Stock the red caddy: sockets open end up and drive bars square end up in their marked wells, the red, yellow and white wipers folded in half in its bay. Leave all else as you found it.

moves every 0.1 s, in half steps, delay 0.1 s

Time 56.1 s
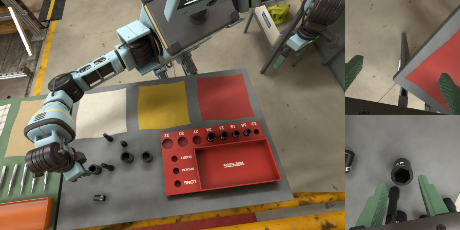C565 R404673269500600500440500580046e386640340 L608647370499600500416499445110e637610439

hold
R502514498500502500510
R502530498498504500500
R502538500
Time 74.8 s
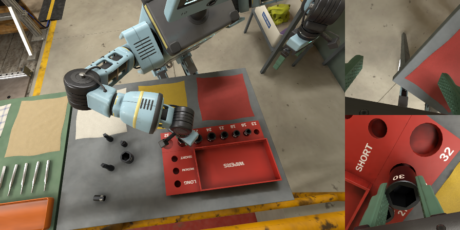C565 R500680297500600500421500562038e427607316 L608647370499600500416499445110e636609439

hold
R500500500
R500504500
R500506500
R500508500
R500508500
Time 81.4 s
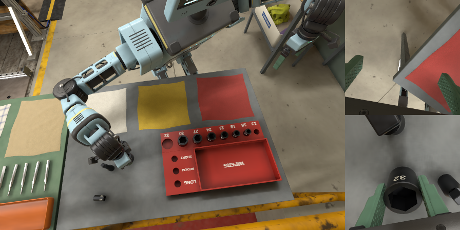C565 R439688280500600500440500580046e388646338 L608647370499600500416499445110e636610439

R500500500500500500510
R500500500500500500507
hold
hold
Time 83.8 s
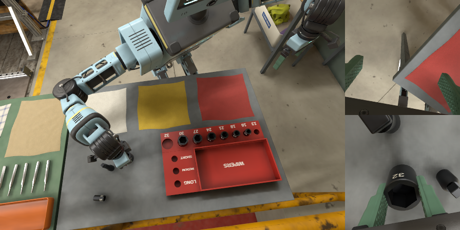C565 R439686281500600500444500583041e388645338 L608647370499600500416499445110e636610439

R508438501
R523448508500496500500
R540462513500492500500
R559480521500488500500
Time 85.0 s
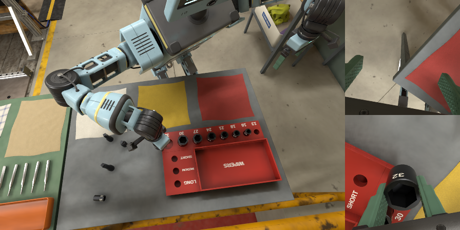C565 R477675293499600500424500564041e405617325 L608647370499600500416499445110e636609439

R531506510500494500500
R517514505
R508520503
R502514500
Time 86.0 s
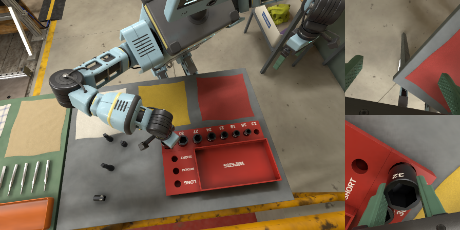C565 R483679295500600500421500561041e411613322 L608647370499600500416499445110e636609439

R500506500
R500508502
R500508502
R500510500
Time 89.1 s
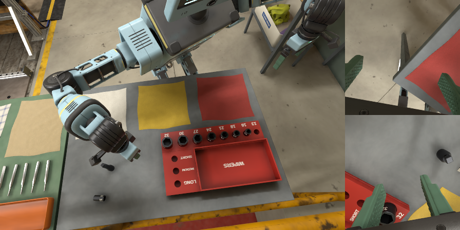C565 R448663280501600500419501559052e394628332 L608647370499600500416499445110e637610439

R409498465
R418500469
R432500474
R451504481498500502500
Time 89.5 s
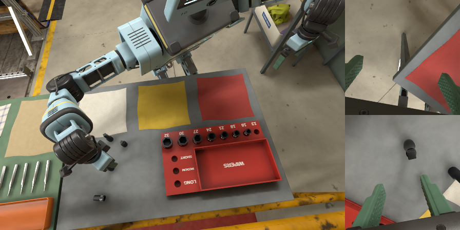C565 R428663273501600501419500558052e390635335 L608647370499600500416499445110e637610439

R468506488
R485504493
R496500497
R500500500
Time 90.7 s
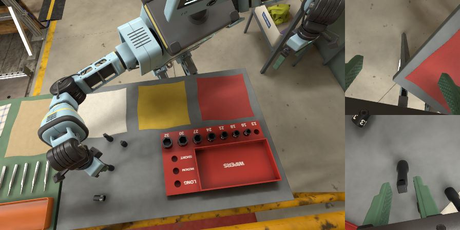C565 R421671270500600500419500558033e389641336 L608647370499600500416499445110e636609439

R500532500
R500526500
R500514500
hold
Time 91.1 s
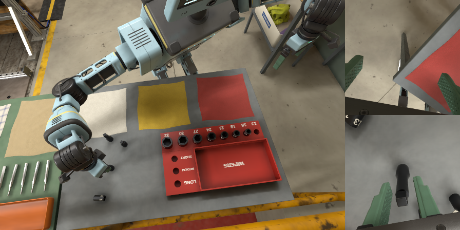C565 R421678270500600500419500558033e388644337 L608647370499600500416499445110e636609439

R500500500
hold
R500500500500500500497
hold
R500500500500500500497
hold
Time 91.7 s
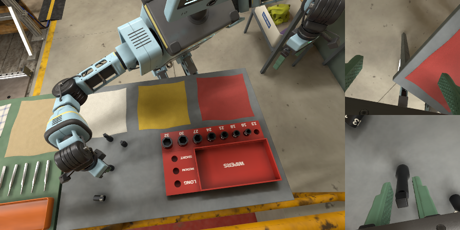C565 R421678270500600500419500558026e388645337 L608647370499600500416499445110e636609439

R500500500500500500497
hold
R500500500500500500497
hold
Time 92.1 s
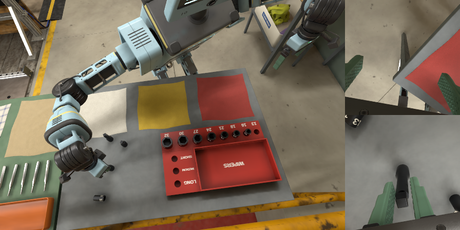C565 R421678270500600500419500558023e388645337 L608647370499600500416499445110e636609439

R500500500500500500497
hold
R500500500500500500497
hold
R500500500500500500497
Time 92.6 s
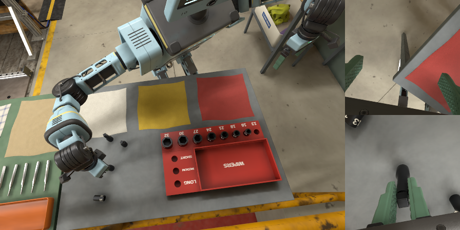C565 R421678270500600500419500558017e388645337 L608647370499600500416499445110e636609439

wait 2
R500482500
R500464500
R504446499
R511440498
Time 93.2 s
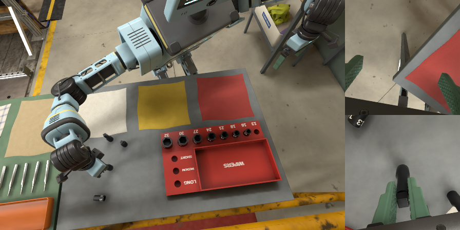C565 R421673270500600500419500558017e389643337 L608647370499600500416499445110e636609439

R528448493
R551464489500502500500
R570482484e529442477
R585496481e541446467
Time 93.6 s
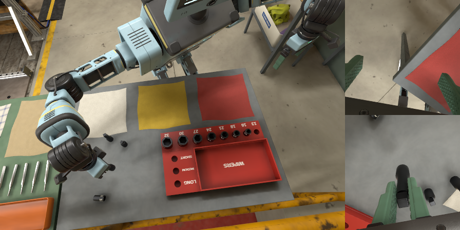C565 R429663268500600500419500559017e392632334 L608647370499600500416499445110e636609439

R591502480500502500500e549442464
R593500478500502500500e555444465
R595500478500502500500
R595502478
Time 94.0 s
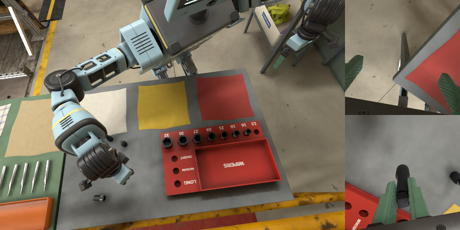C565 R450664264500600500420499560017e402619327 L608647370499600500416499445110e636609439

R595502478
R595500478498502500500
R595500478
R593500478500502498500
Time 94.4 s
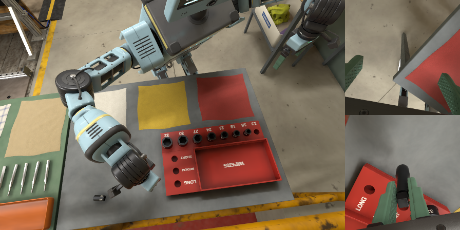C565 R471664259499600500420499560017e418610319 L608647370499600500416499445110e636610439

R585500481
R574502483
R559504486498502500500
R545508490
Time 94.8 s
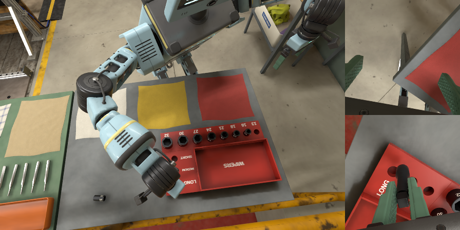C565 R489665255500600501421500561017e436608313 L608647370499600500416499445110e636610439

R525516494500500500500
R511522498
R500514498
R498504500
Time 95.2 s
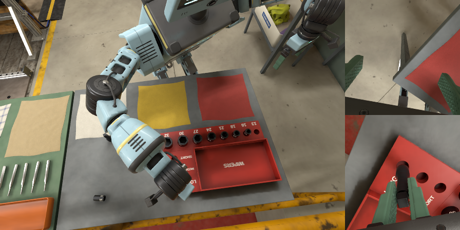C565 R494669254500600501421499561017e442609311 L608647370499600500416499445110e636610439

hold
hold
R500504500
R500510500
R500512500
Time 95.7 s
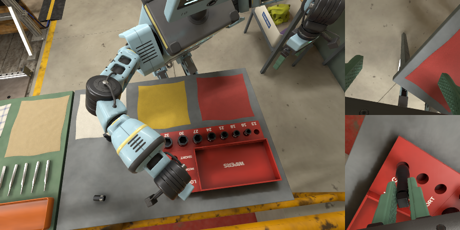C565 R494670254500600500421500561017e442609311 L608647370499600500416499445110e636610439

R500510500
R500508500
R500510500
R500512500
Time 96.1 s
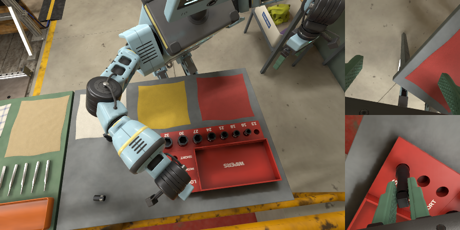C565 R494672254500600500421500561017e442610311 L608647370499600500416499445110e636610439

R500512500
R500512500
R500510500
hold
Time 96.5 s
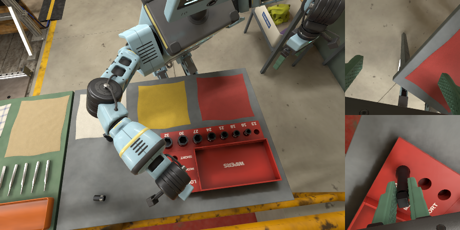C565 R494675254500600500421500561017e442611310 L608647370499600500416499445110e636610439

hold
hold
R500500500500500500516
hold
hold
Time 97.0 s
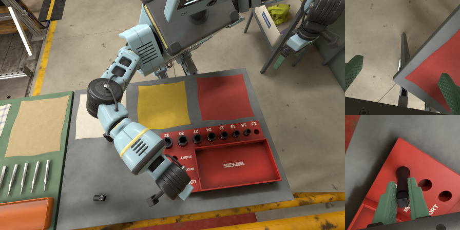C565 R494676254500600500421500561020e442611310 L608647370499600500416499445110e636610439

hold
hold
hold
R500484500e498498502
R500464502e497492504
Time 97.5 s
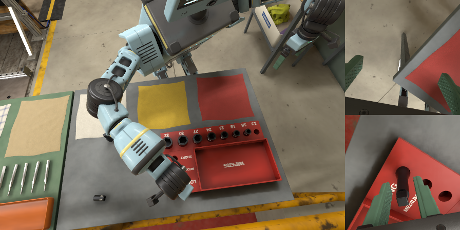C565 R494676254500600501421499561033e442611310 L608647370499600500416499445110e636610439

R500450502e501484506
R498446502e503482507
R490452508500502500500
R478462518500504500500
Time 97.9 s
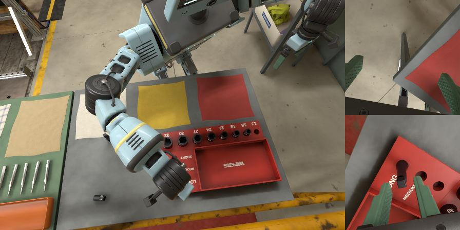C565 R493665254500600500421500562033e441608311 L608647370499600500416499445110e636609439

R465480524500514500500
R458494531500522500500
R446504541502528500500
R434508551502530500500
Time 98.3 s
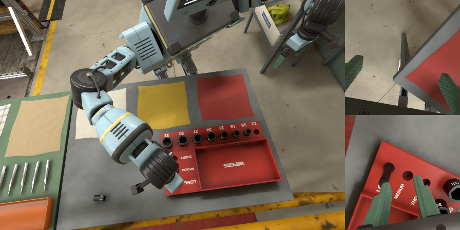C565 R485661261500600500430500571033e432605315 L608647370499600500416499445110e636610439

R425510556500530500500
R423510555500526500500
R421508553502522502500e414544537
R419508553502516502500
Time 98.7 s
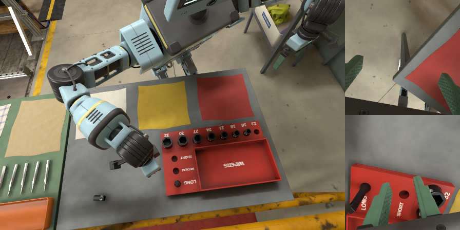C565 R468663272500600499446501584033e412609323 L608647370499600500416499445110e636610439

R418510550502508500500
R418510548
R416510548
R421508545
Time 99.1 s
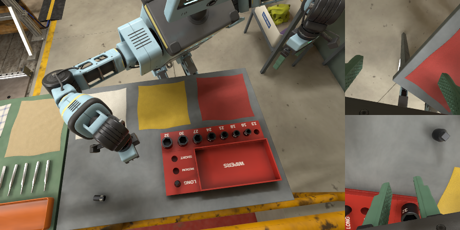C565 R450664283501600499452501588033e395625332 L608647370499600500416499445110e636610439

R446506529
R471504515
R482502509
R484502509e492510509
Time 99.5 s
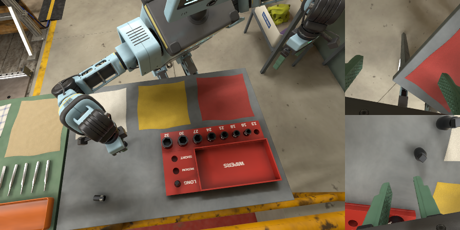C565 R440666289500600500452501588033e389645337 L608647370499600500416499445110e637610439

R482500509e490500512
R482502509e487496514
R484500507e489498514
R484500507e490500512
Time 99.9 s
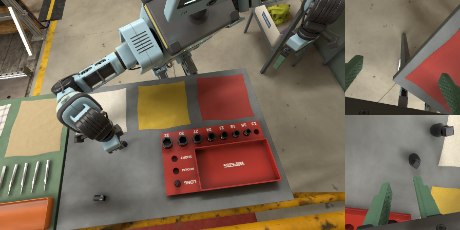C565 R437666291500600500452500588033e387645340 L608647370499600500416499445110e636609439

R484500507e489500514
R484502509e489500514
R484500509e489500514
R471502517e483504525
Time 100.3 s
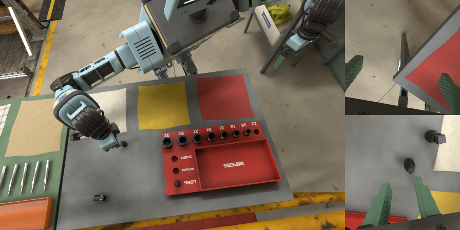C565 R433666293500600500451500587033e384645344 L608648370499600500416499445110e637609439

R450504528e473506548 Le500502500
R437506535e469504559
R439506536e470506564
R448506529e478504553
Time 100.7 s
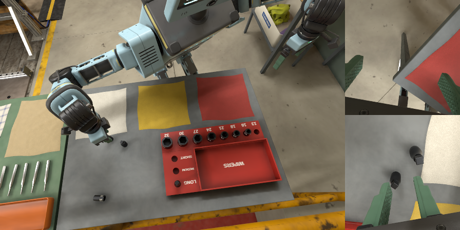C565 R422667299500600500451500587033e380646352 L608647370499600500416499445110e637610439

R464508520500500502500e485502540
R477510512e491502525
R491506506e496500511
R498502502
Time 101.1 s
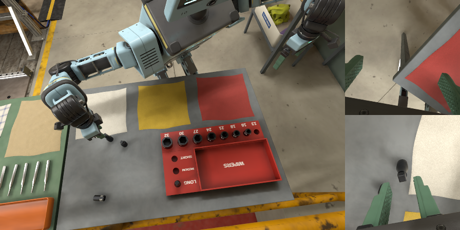C565 R415669303500600500451500587033e376646362 L608648370499600500416499445110e637610439

hold
hold
R500514498e495494505
R503530496e495488515
R502536498500502498500e495490515
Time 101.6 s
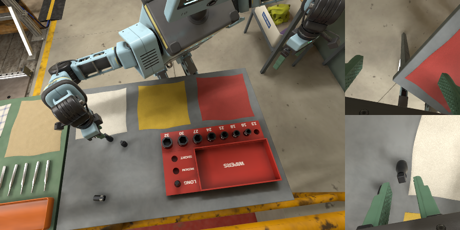C565 R415670303500600500451500587033e376646363 L608647370499600500416499445110e636610439

R502534498
R502536498
R500536500
R500532502
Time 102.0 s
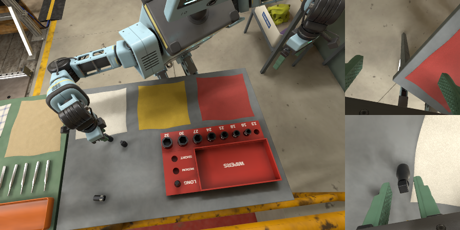C565 R416679303500600500452500588033e375645366 L608647370499600500416499445110e636609439

R500526500
R500516500
hold
hold
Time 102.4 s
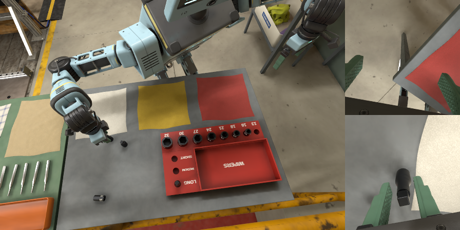C565 R416684303500600500452500588033e374645367 L608647370499600500416499445110e637609439

hold
R500498500498500500497
hold
R500500500500500500497
R500500498500500500497
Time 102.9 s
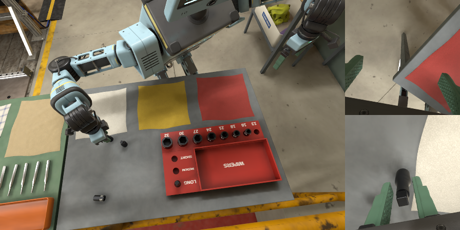C565 R415684303501600499452501588030e374646367 L608647370499600500416499445110e637609439

hold
R500500500500500500497
hold
R500500500500500500497
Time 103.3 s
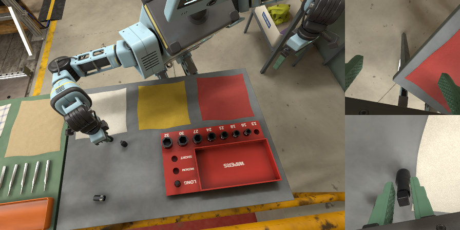C565 R416684303501600499452501588024e374646367 L608647370499600500416499445110e637609439

hold
R500500500500500500497
hold
R500500500500500500497
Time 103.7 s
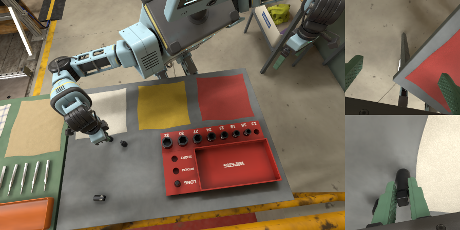C565 R416684303501600499452501588018e374646367 L608647370499600500416499445110e637609439

hold
R500500500500500500497
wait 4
R500484500
R500466500
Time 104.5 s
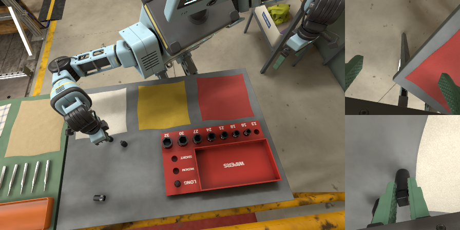C565 R416684303501600500452501588017e374646367 L608647370499600500416499445110e637609439

R502448500
R502438498
R507438493
R517444485502498500500
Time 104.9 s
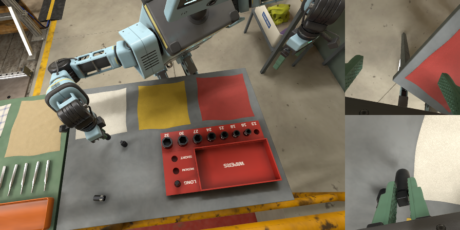C565 R416672302501600499452501588017e376645362 L608647370499600500416499445110e636609439

R529462473502490500500
R542482461500482500500
R554494449500478502500
R566500439500476502500
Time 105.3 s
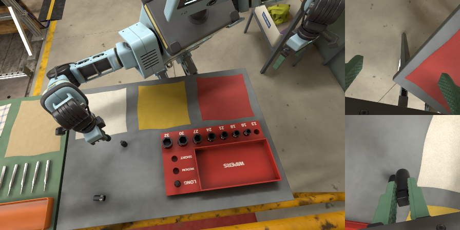C565 R422665297501600500446500584017e379643353 L608647370499600500416499445110e636609439

R571502433500476500500
R570502435500476500500
R572502438498474500500
R574502440498476500500
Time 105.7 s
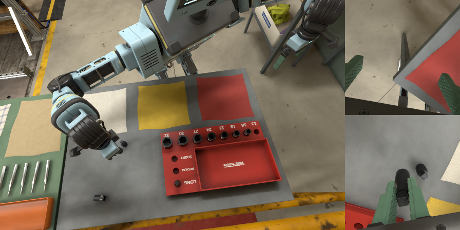C565 R439665281500600501429499571017e392637333 L608647370499600500416499445110e636609439

R580502449498482500500
R586502461500488500500
R590502471500494500500
R595500482
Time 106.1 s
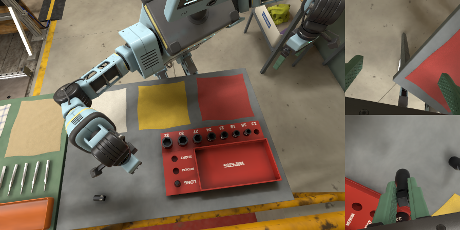C565 R455666272499600501421499562017e402634323 L608647370499600500416499445110e636609439

R596500487
R594500488
R587502489e562478470
R577502491
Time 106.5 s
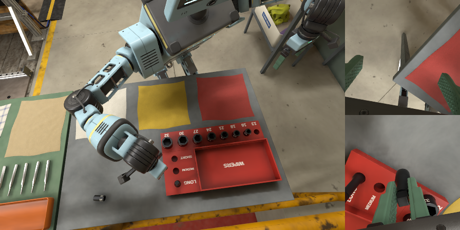C565 R476667268499600501421499561017e417631314 L608647370499600500416499445110e636609439

R562502493
R548510494
R529522497
R513532498
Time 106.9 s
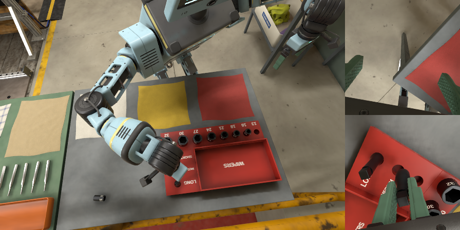C565 R491668267499600500421499561017e428628309 L608647370499600500416499445110e636609439

R504534499
R502528500
R500516500
hold
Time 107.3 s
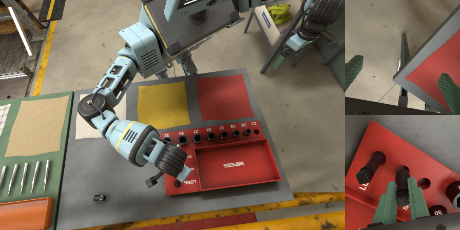C565 R493675266500600500421500561017e428630309 L608647370499600500416499445110e636609439

hold
hold
R502502500
R502504500
R500508500
